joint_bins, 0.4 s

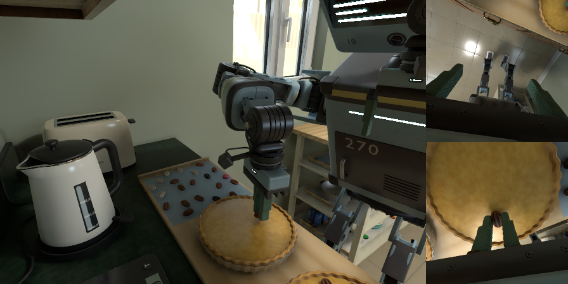R joints 131 24 -105 93 104 -82 88, 515 -93 66, 0 -1 -100, -36 -93 1, 17. L joints 145 28 -81 115 -56 99 -88, 339 82 251, 0 0 -100, 0 -100 0, 110. Torso joints 420. Base. Camera 875 185 413, -58 -73 -37, -78 63 -1

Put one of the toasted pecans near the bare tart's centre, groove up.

124 127 126 128 124 132 133 1 128 128 128 128 128 128 128 255 128 128 128 128
